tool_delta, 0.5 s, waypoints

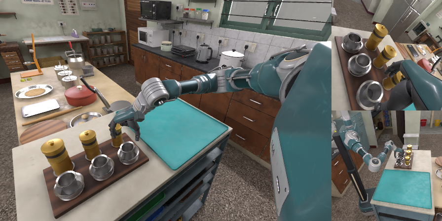R -133 420 439, -2 100 -1, -98 -2 18, 73, tips 15 3 124, 24 91 126, 6 91 125, -10 40 64, -21 39 58. Base. Camera 559, 3 56 83, 100 -5 0

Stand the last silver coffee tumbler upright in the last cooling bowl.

R501501444503499500501t500500500i500500500m500500500r500500502l500500501 B500500500
